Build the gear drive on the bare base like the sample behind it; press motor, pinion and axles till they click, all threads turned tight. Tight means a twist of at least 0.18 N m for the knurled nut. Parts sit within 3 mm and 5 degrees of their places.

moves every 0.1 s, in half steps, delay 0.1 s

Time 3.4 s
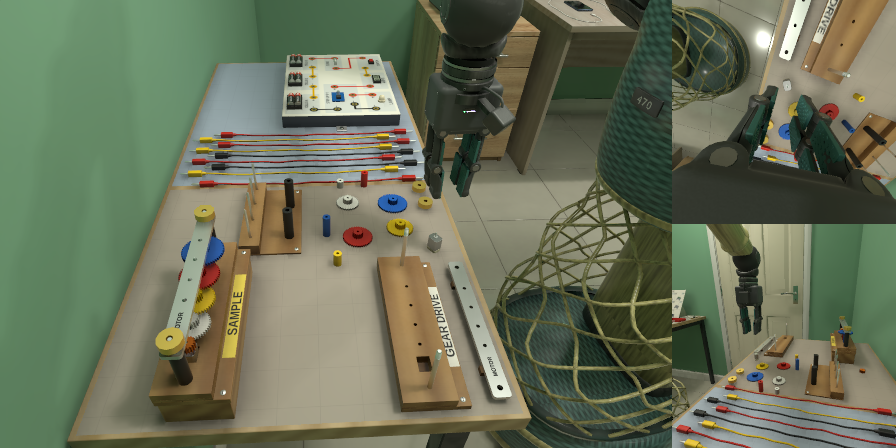C540 R541597385501600500403501476027e538484491

R493556505499458502500e476542498
R495538503502472501500e484528497
R496522502502486501500
R499512502
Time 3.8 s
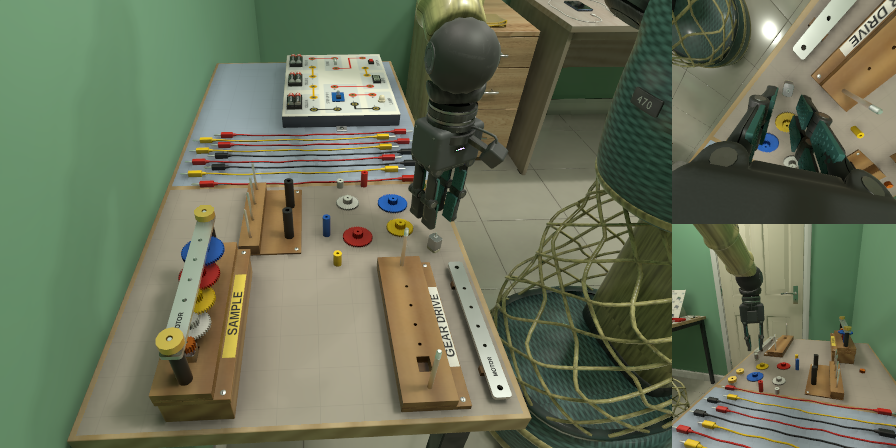C540 R539608386500600501413501450027e534491490

R500504500
hold
R501500498
hold
hold
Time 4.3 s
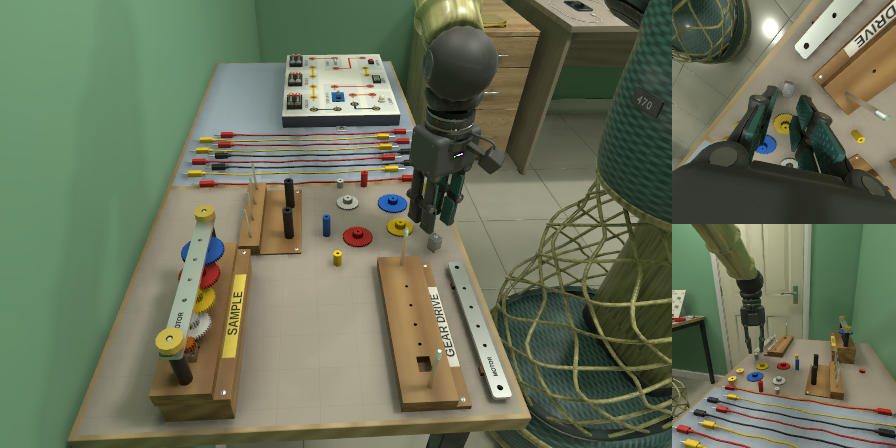C540 R539609386500600500414500449027e533491490

R500500500
hold
R500502500500498500500
R500514497500492500500
R501526493500488500500
R499532494500490500500
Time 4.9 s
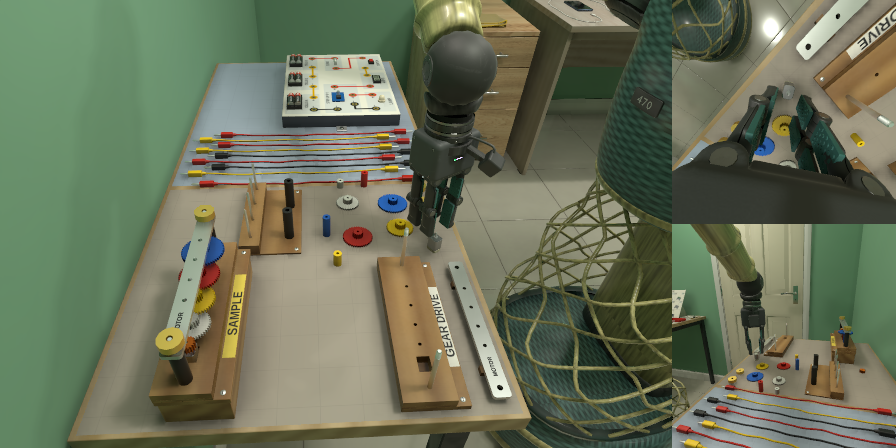C540 R539612385500600500416500445027e532493488

R500528497e489520494
R500516500
hold
hold
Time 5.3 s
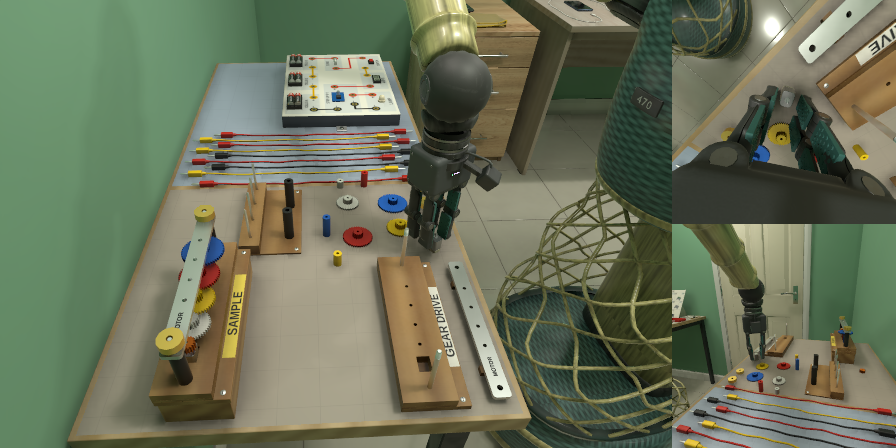C540 R539616385500600500418500443027e531495487

R503500500500500500473
hold
R500500500
hold
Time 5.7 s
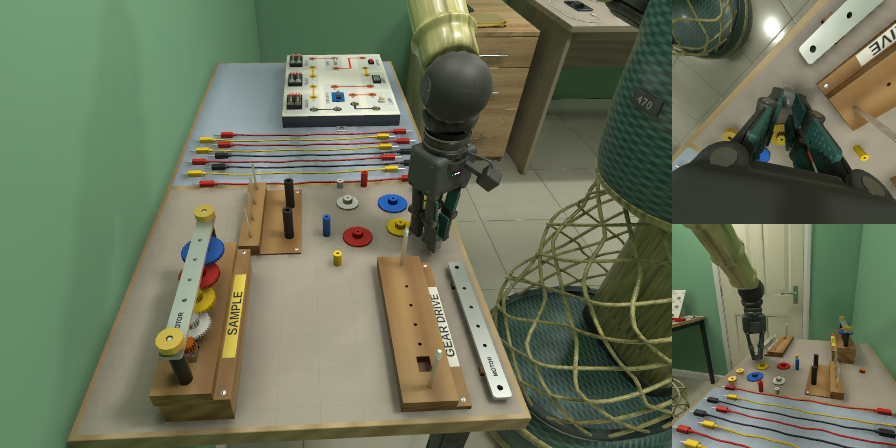C540 R539616385500600500418500443014e531495487

hold
hold
R500484500
R500466497
R500438490500504500500e514472511
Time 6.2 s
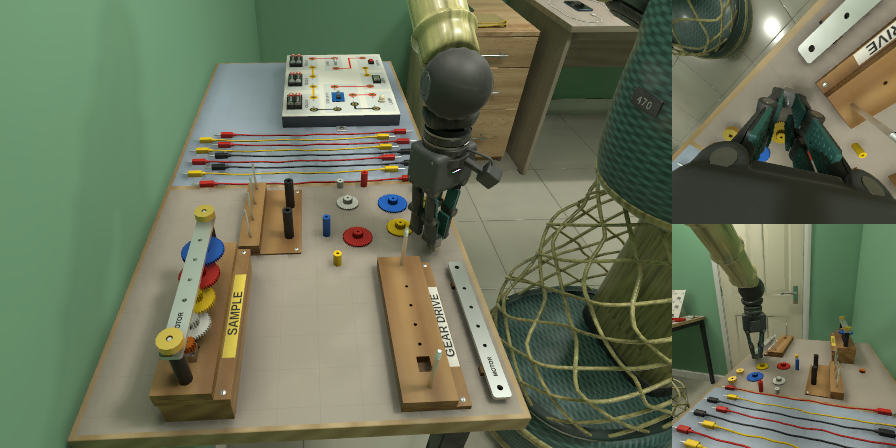C540 R539613385500600500418500443014e532493488

R498418477500508500500e518466507
R491420451500514500500e516466477
R484436425500520500500e511474445
R480464404500526500500e505488419
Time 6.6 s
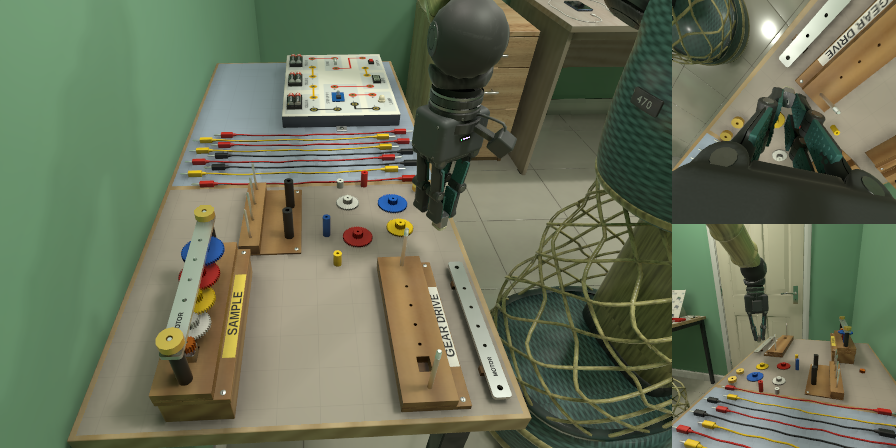C540 R537596375500600500412500452014e535486483

R480486395500530500500e502500406
R478504394500530500500e501510400
R478516394497530500500e503518399
R480526398499530502500e503524402
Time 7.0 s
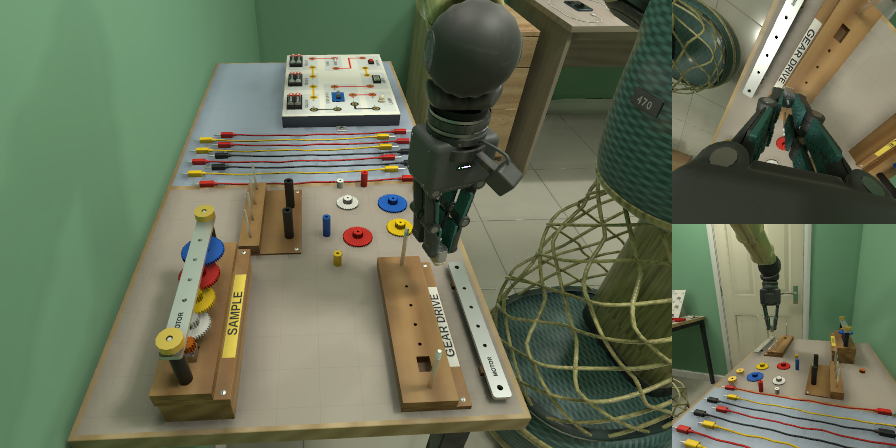C540 R532596352501600501404501473014e536488461

R480530404499528502500e505530406
R483532419499524502500e505530421
R487530437499520502500e504528439
R492524460499512502500e503520461
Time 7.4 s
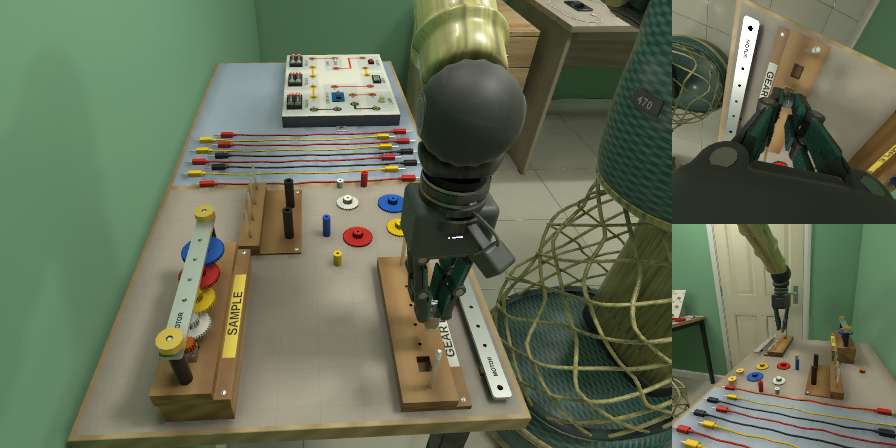C540 R528602333501600501400501492014e537495443

R495518478499506502500
R496514492
R498512499
R500510500
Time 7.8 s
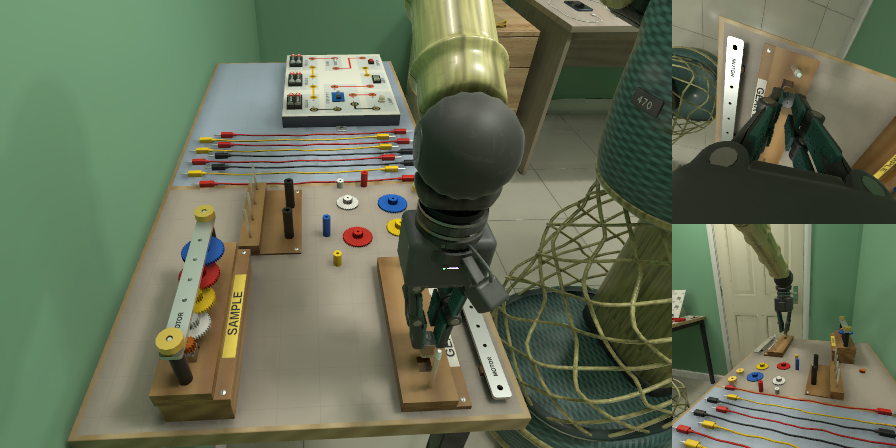C540 R527606330500600500400500495014e537497440

R500508500
R502506501
hold
hold
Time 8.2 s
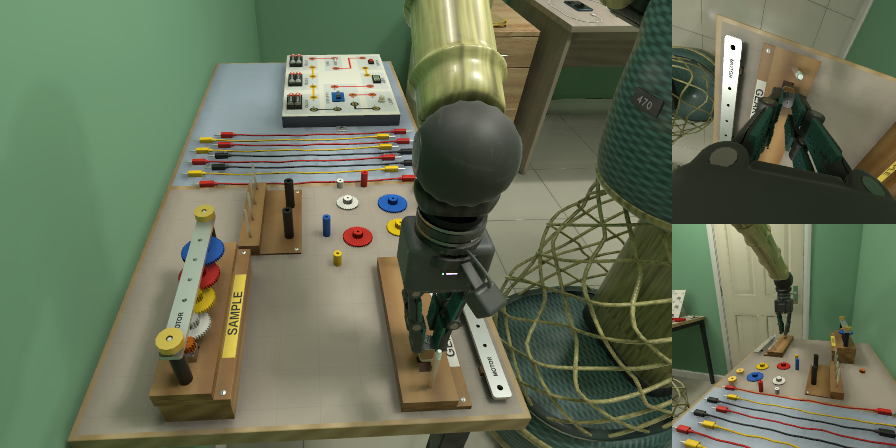C540 R528607330500600500400500495014e537498439

R500500500
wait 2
R500510497494502492500
R499520494489502488500
R497518497492500491500
R498508499
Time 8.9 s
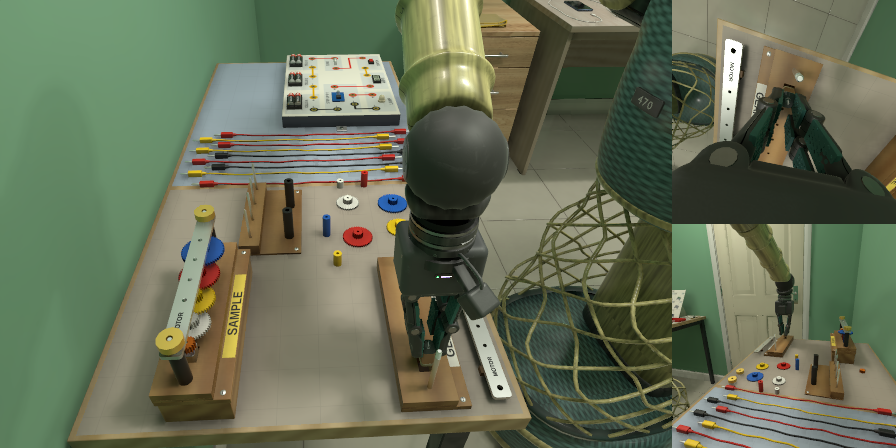C540 R527610330505600496400505495014e534502442

R503504500
R501504498
R497502500
R497502503
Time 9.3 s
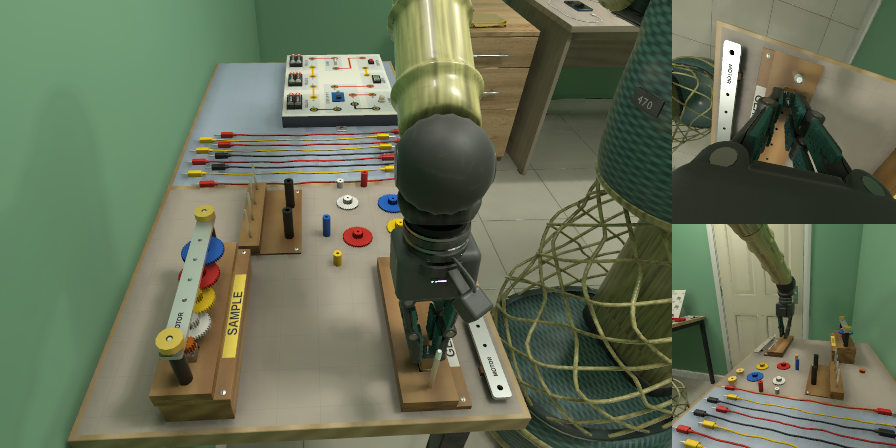C540 R527611330506600495400506495014e534503442

R496502505
R496502505
R497502500502500504500
R498504499506502508500
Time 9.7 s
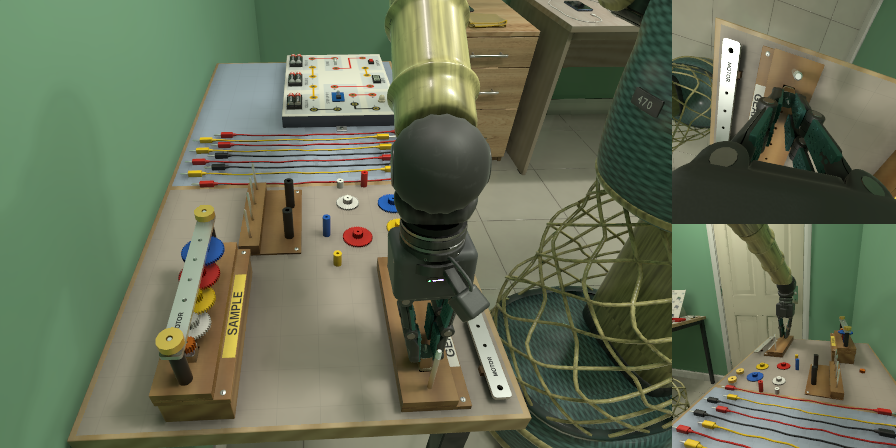C540 R527611330506600495400506495014e534503442

R500506497508502509500
R501506496506500508500
R501502498503500505500
hold
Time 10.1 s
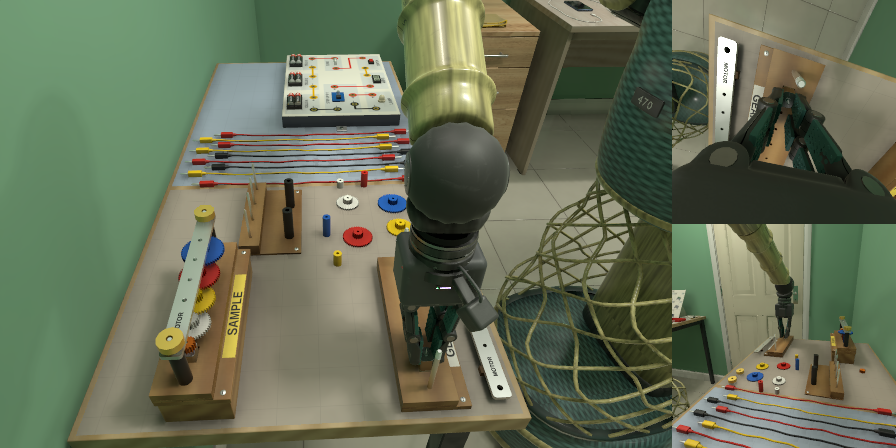C540 R528612330501600499400501495014e536500438

hold
R500506500
R501514498e497510497
R501516498e495514496
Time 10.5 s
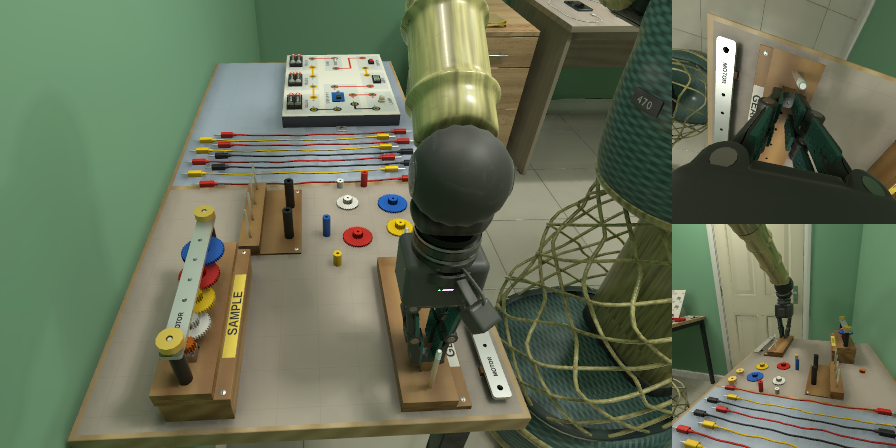C540 R528613330500600499400500495014e536501437

R500514500
R500518500
R500524500
R500524500503500500500
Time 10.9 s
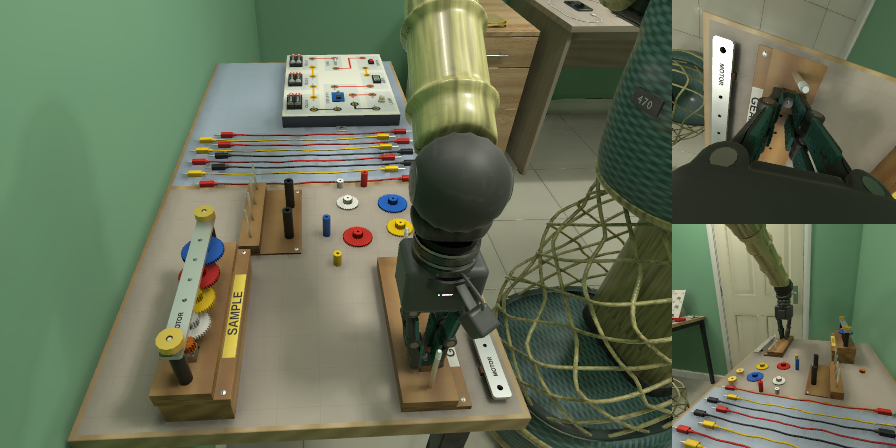C540 R528614330500600498400500495014e536502438

hold
hold
R500514500
R500508500
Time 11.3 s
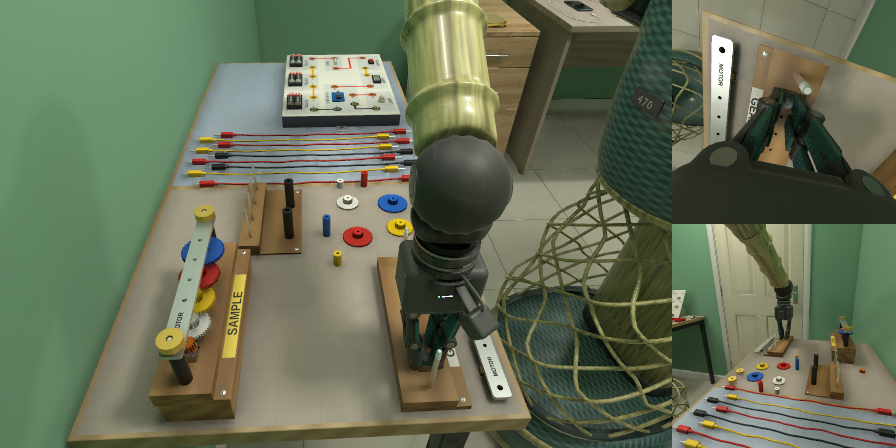C540 R528615330500600499400500495014e536502437

R500502500
R500498500
R500496500
hold
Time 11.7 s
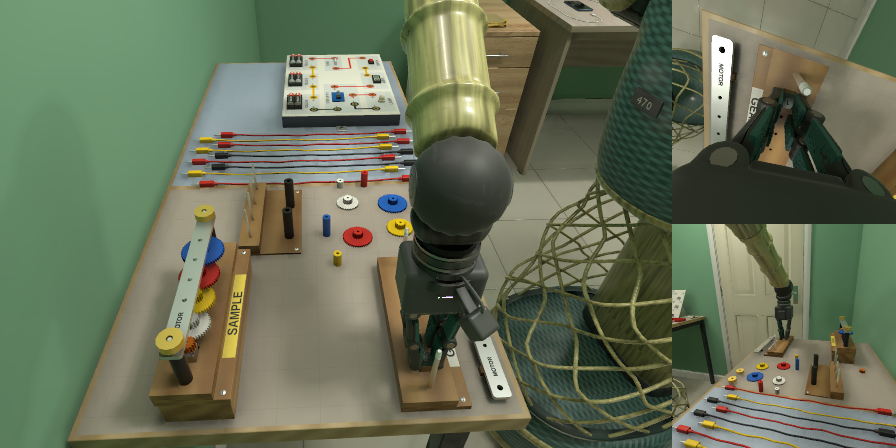C540 R528615330500600500400500495014e536502437

hold
R500500500
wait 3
R500500500500500500511
hold
hold
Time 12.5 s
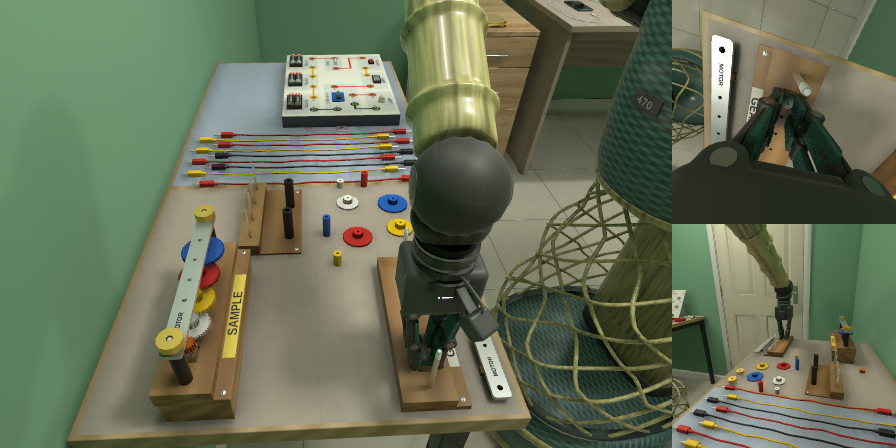C540 R528615330500600500400500495019e536502437

hold
R502494501
R500478500
R500456500
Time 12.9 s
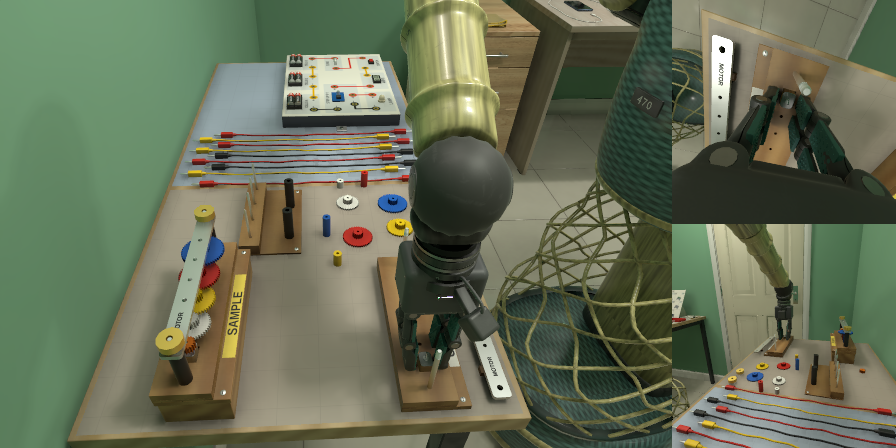C540 R528614330500600500400500495025e536500437

R500430500e510466516
R493414505e508464525
R475412518e505466535
R455422530e500472544
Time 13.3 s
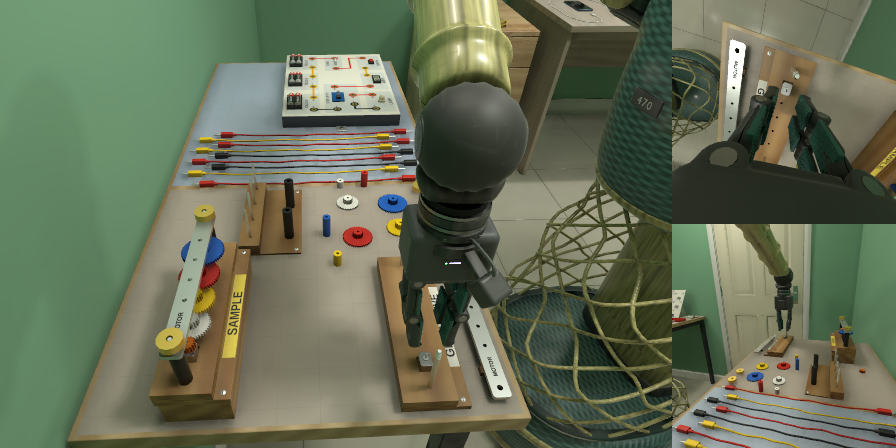C540 R526598330500600500400500495025e538493443

R435442542e494484549
R421460552e487496551
R416474555e484506551
R414482558e484510549
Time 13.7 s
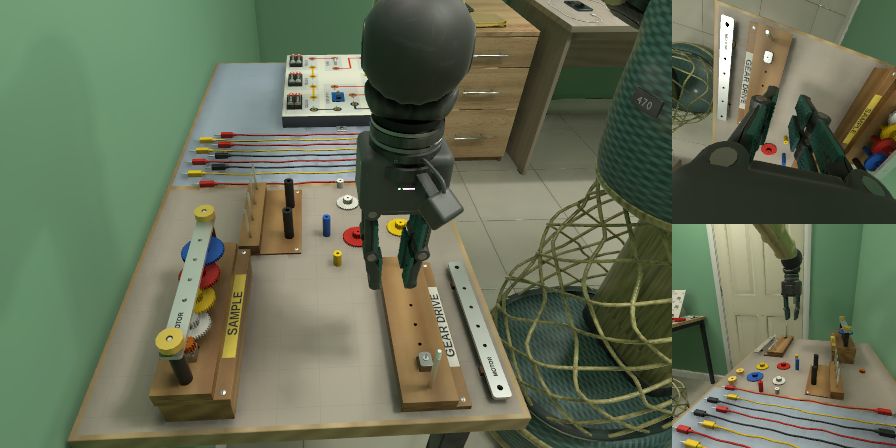C540 R511586340500600500400500495025e536491454

R412486560e486512545
R411488559e486514543
R414492558e487516538
R412496560e487518535
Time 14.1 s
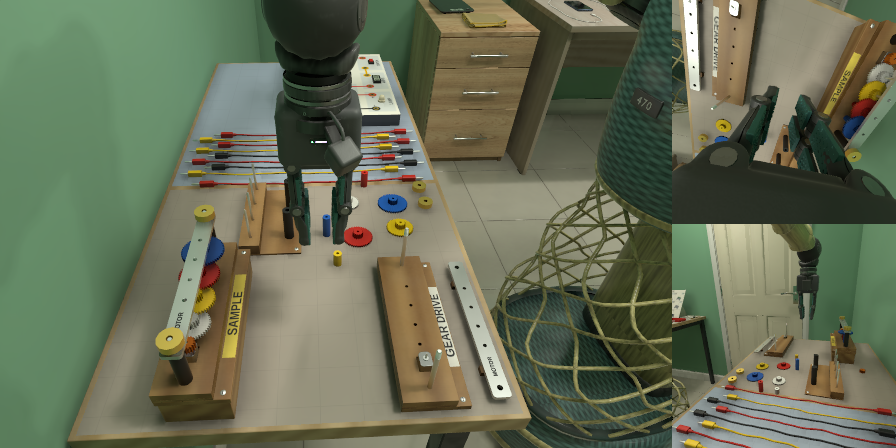C540 R492583353501600500400501495025e533494464

R414498558e486520530
R412500557e487522525
R412502557e488524524
R412508560e486528520
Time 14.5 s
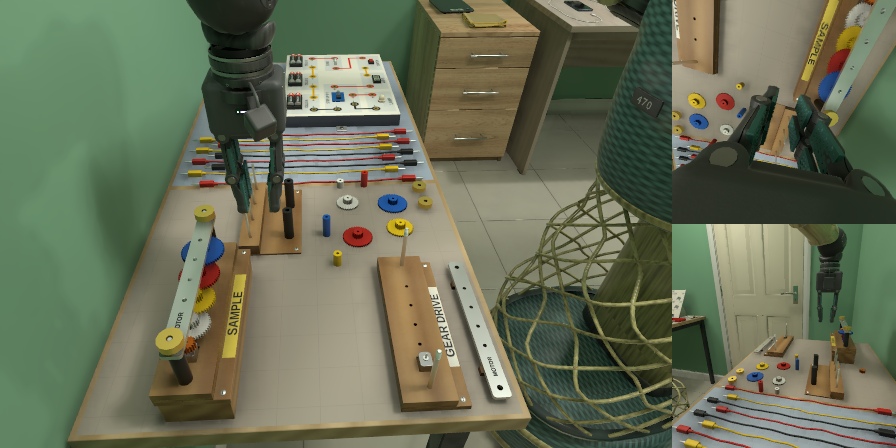C540 R472583366501600499400501495025e529500470

R412512560e486530517
R416520555e486536511
R421534552e485542506
R433552544e485546503
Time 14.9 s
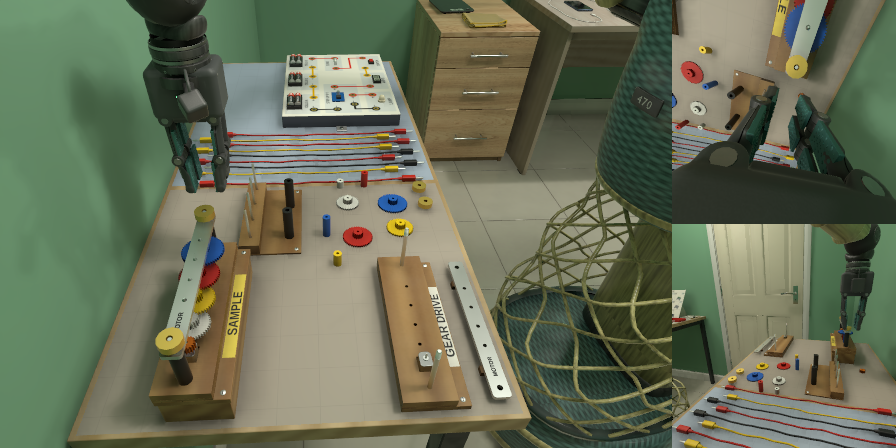C540 R453586379501600500400501495025e526508473

R456572529e486548501
R477582515e488544498
R492576506e490538497
R500560500e491528495
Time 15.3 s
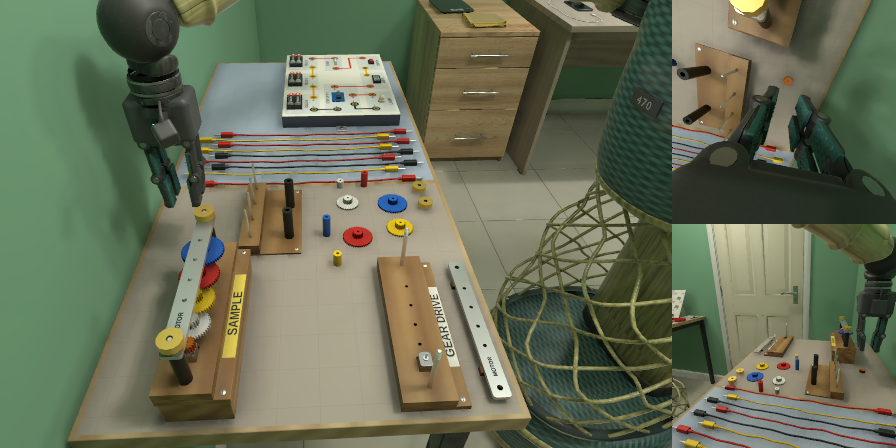C540 R445602385501600500400501495025e523518472

R501540498e496518499
R501522498e499510502
R501510498
R500504500
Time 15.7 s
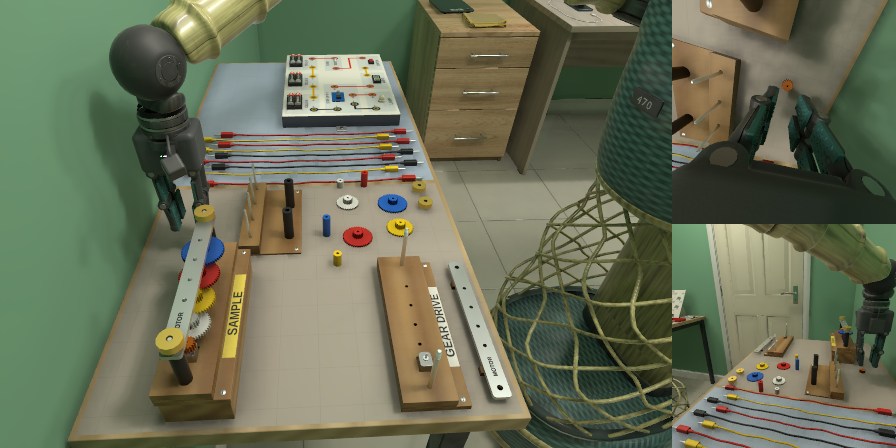C540 R445610385500600500400500495025e522521472

R500502500
hold
hold
hold
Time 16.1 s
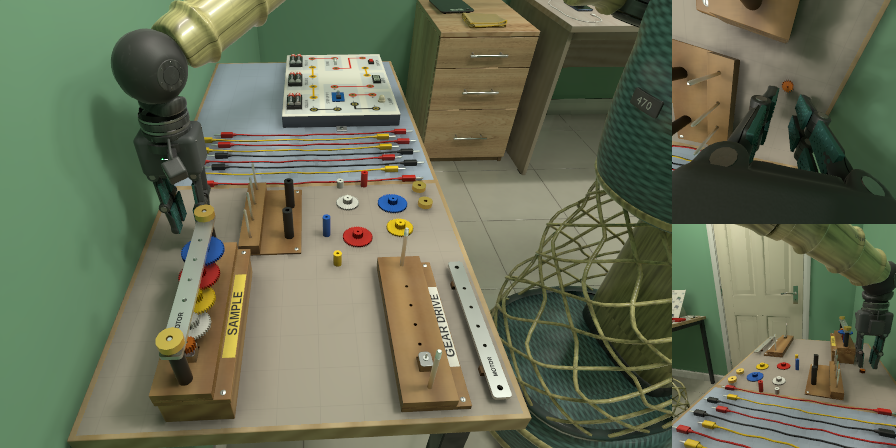C540 R445610385500600500400500495025e522521472

R501510496
R501522493
R502534491
R501540493
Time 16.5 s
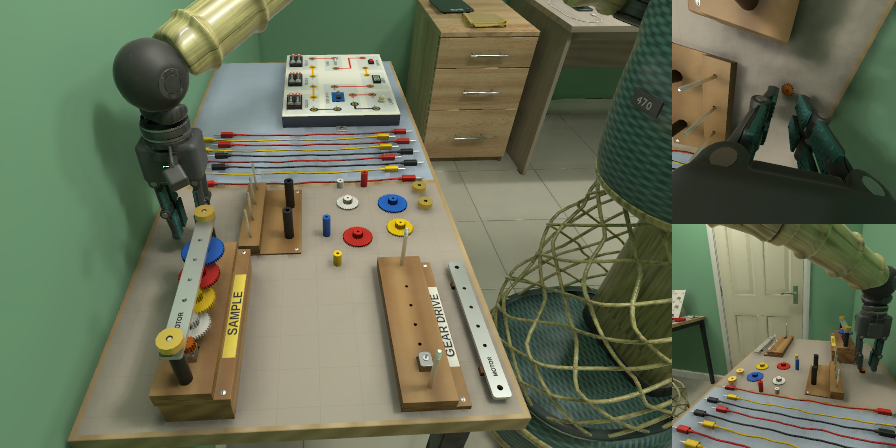C540 R445615384500600500400500495025e522523470

R501532496
R501520498
hold
R500504500
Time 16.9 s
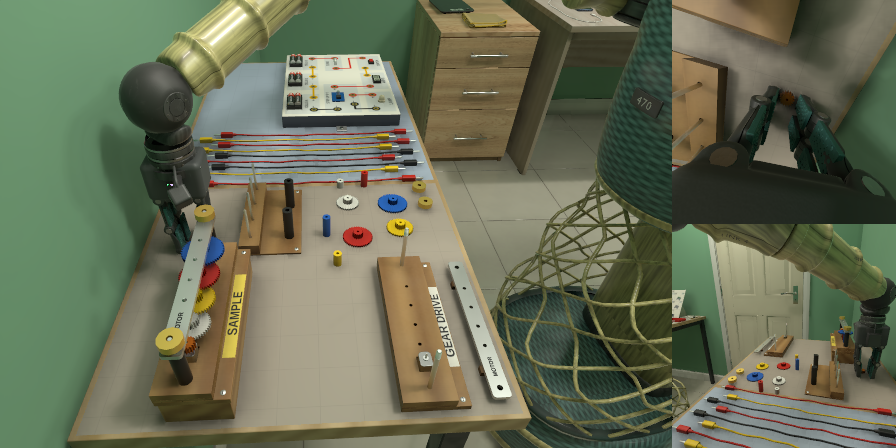C540 R445620384500600500400500495025e522526469

R500502500500500500475
hold
hold
hold
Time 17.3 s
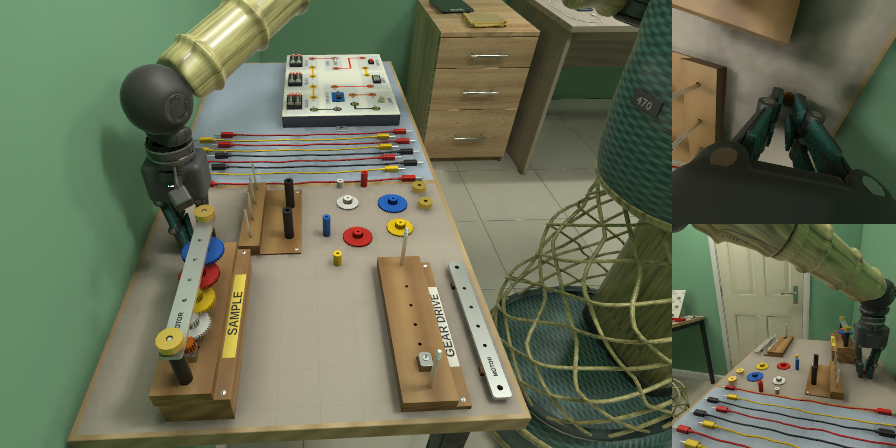C540 R445620384500600500400500495014e522526469

hold
hold
R500486500e500496503
R500468500e502488507
R501440498e505472507
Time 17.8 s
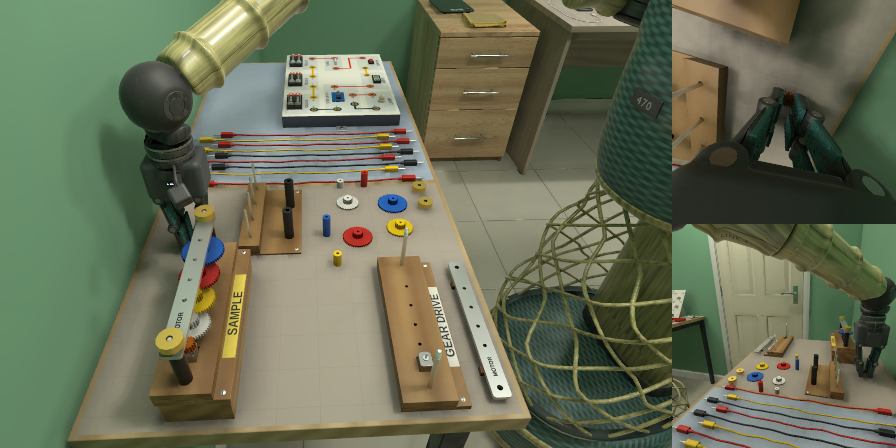C540 R445617384500600500400500495014e522525470

R501420498e508462506
R501406498e512452504
R504402498e513450503
R517406488e513452503
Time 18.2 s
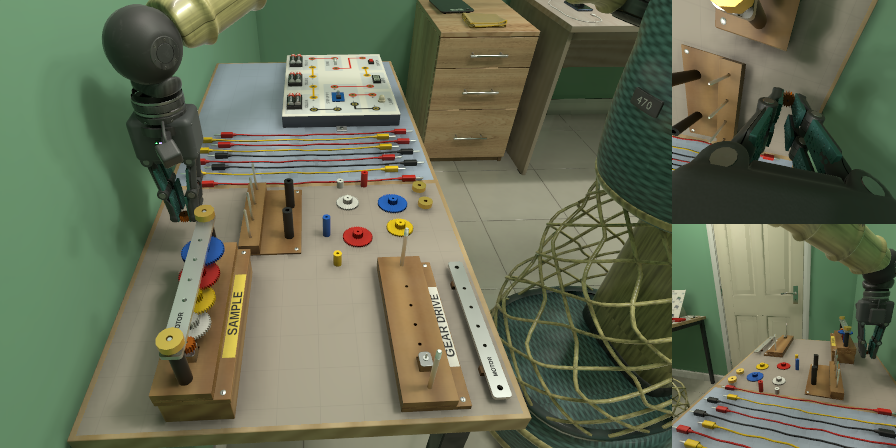C540 R445598383500600500400500495014e524515471

R535418477
R558442464
R573462451
R583482446e513466490
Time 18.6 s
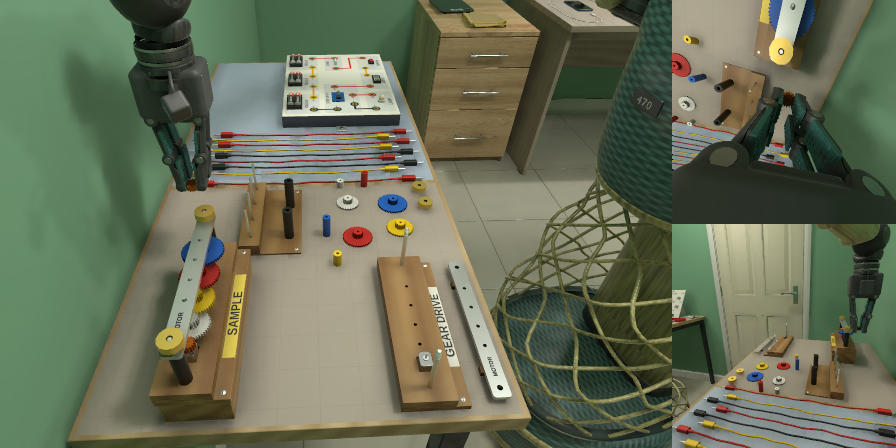C540 R457584376500600500400500495014e528504471

R585496443e512476489
R585506443e510480485
R585512443e509482479
R586516446e509484476
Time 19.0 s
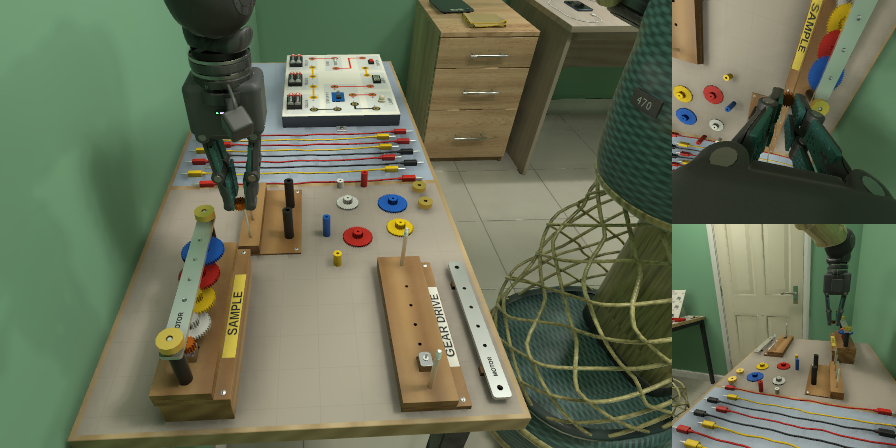C540 R476585363500600500400500495014e530499467

R586522446e507490472
R584526445e508492468
R583528446e509494464
R583530446500500500500e509496461
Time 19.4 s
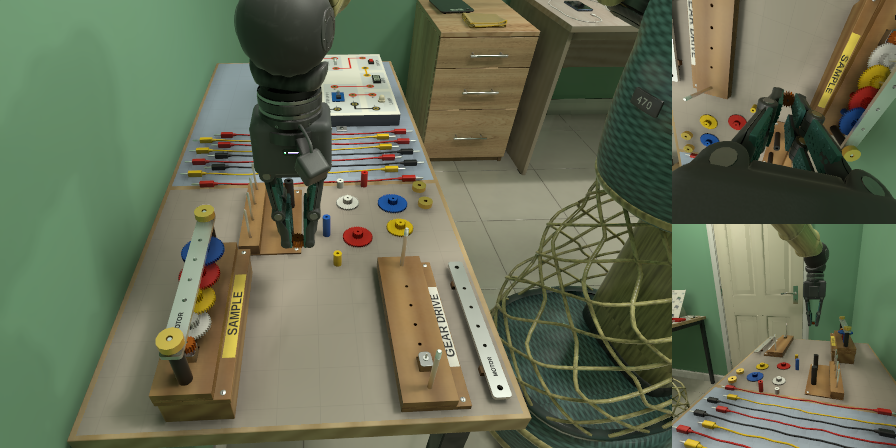C540 R494591351500600500400500495014e532496460

R580530446e509498458
R580532446e508502455
R581536448
R577536450
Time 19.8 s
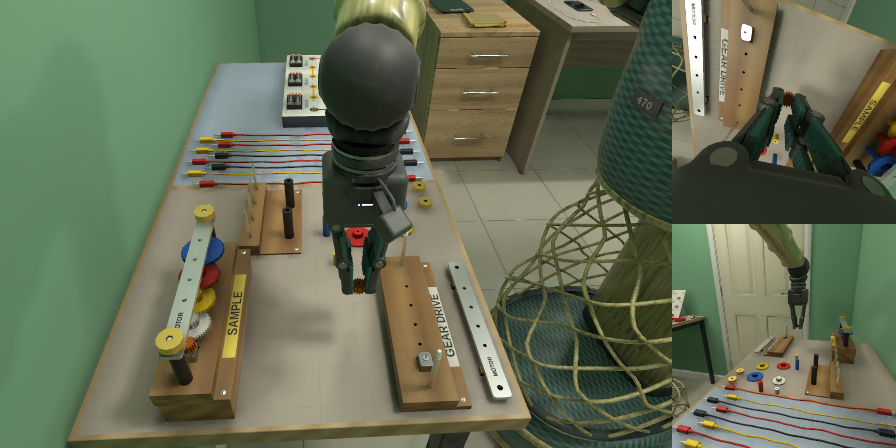C540 R512598340500600500400500495014e534496450

R572536453
R560532461e507510459
R547530471
R531522481
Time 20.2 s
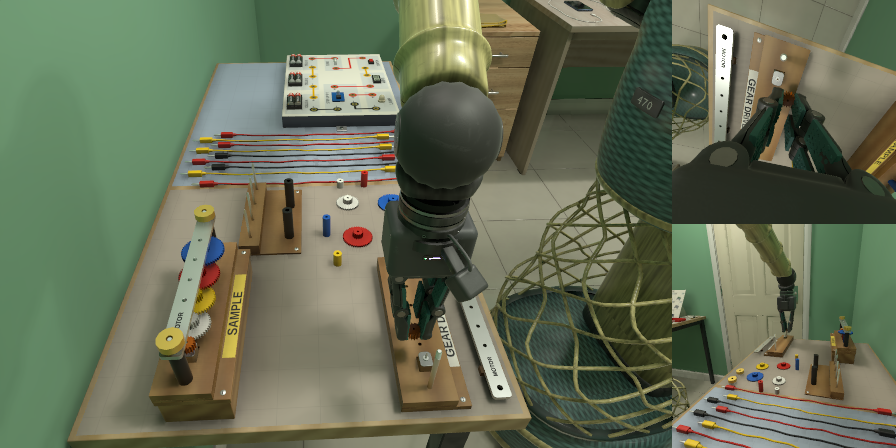C540 R526605331500600500400500495014e537497440

R517514488
R508508496
R503506500
hold
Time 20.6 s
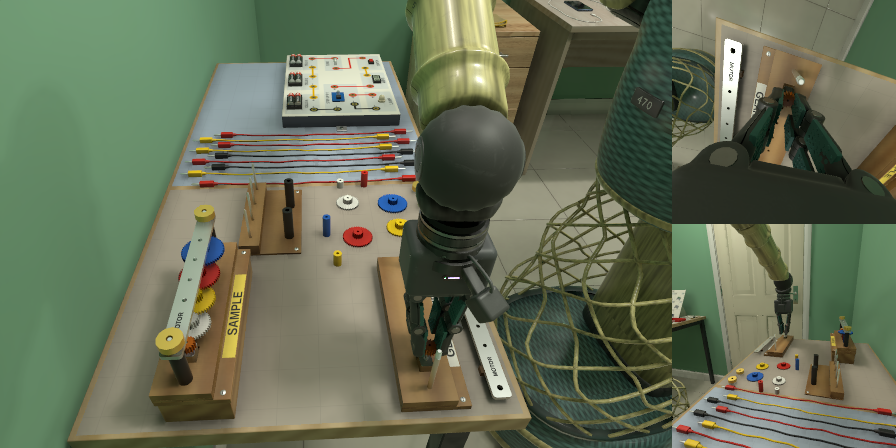C540 R528608330500600500400500495014e537498438

hold
hold
R499504502
R499508502
R500510500
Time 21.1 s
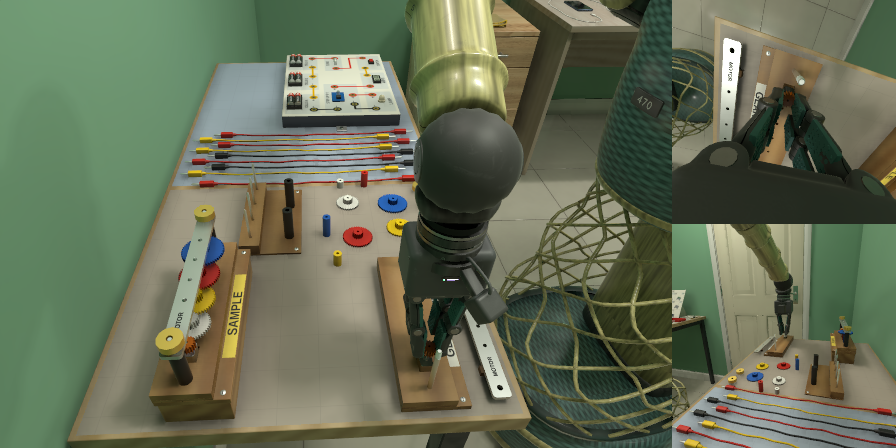C540 R528609330500600500400500495014e537499438

R501508498
R500506500
R500504500
hold
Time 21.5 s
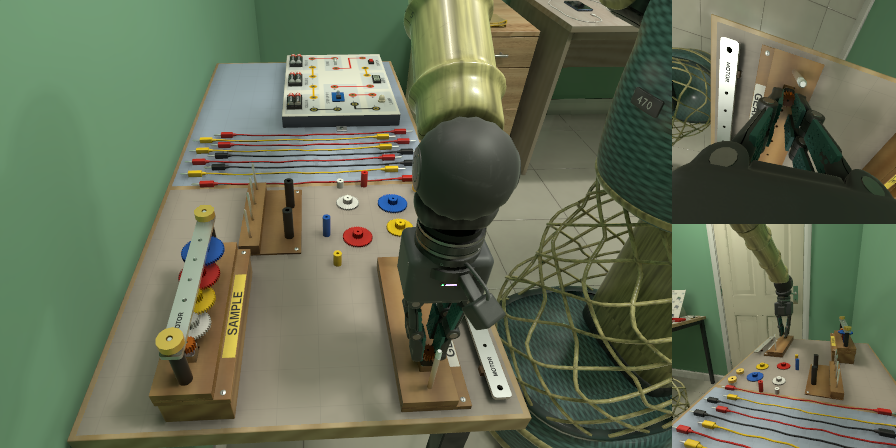C540 R528610330500600500400500495014e537499438

hold
R500500500
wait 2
R500504500
R500510500
R501512498
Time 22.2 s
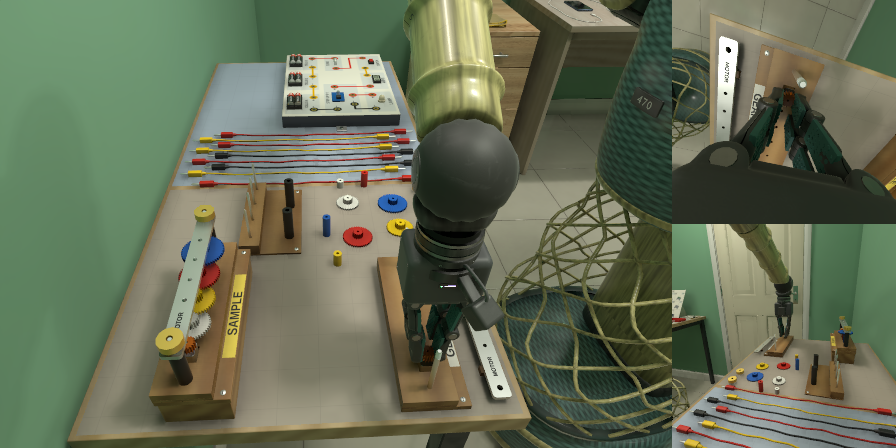C540 R528611330500600500400500495014e537500437

R500514500
R500520500e494516498
R500524500
R500524500
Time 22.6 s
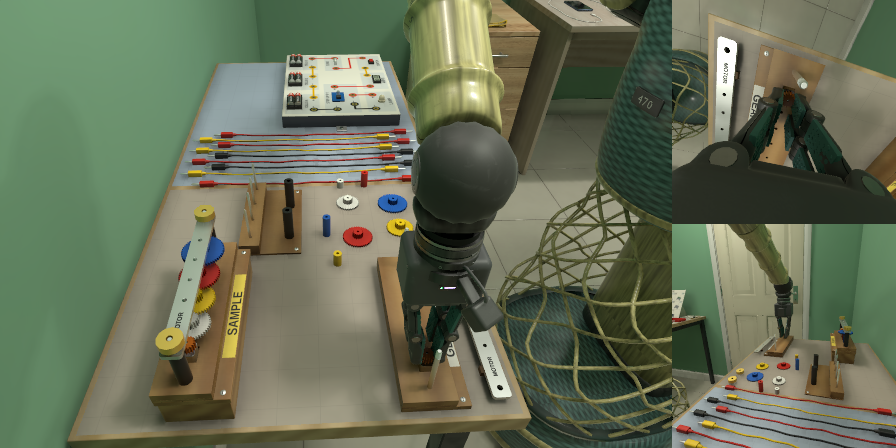C540 R528612330500600499400500495014e536501438

hold
hold
R500514500
R500508500
R500502500
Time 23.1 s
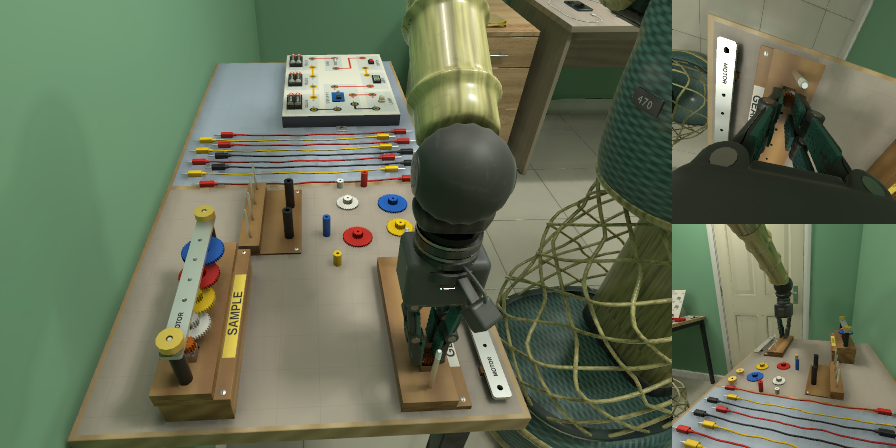C540 R528612330500600499400500495014e536501438

R500496500
hold
hold
R500500500
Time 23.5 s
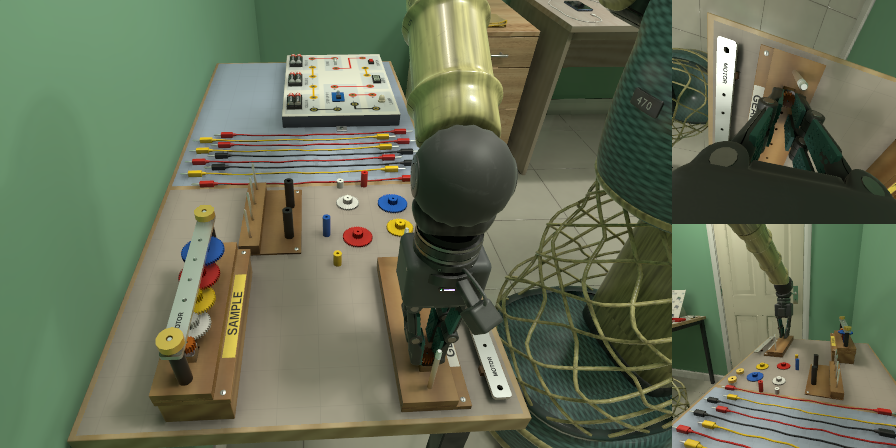C540 R528612330500600500400500495014e536500437

hold
hold
hold
R500500500500500500511
